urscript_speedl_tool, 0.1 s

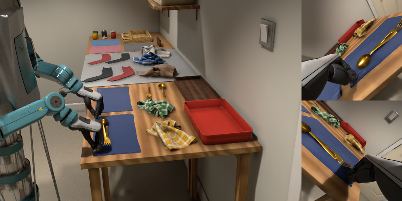R -217 585 1044, 9 100 1, 99 -9 13, 0, tips 13 48 124, 22 49 125, 4 46 125. L -255 584 1328, 8 100 1, -99 8 -13, 0, tips 13 -46 123, 21 -47 125, 4 -46 125. Base. Camera 603, -1 37 93, 100 3 0

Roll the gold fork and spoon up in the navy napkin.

speedl(in_tool([-0.003, 0.007, -0.022, 0.11, -0.01, 0.00]), a=5) # right
rq_move(255) # right
set_thumb([0.000, 0.000, 0.000]) # right
set_index([0.000, 0.000, 0.000]) # right
set_middle([0.000, 0.000, 0.000]) # right
speedl(in_tool([-0.001, -0.006, -0.025, -0.11, -0.04, 0.00]), a=5) # left
rq_move(255) # left
set_thumb([0.000, 0.000, 0.000]) # left
set_index([0.000, 0.000, 0.000]) # left
set_middle([0.000, 0.000, 0.000]) # left
set_base([0.000, 0.000, 0.00])
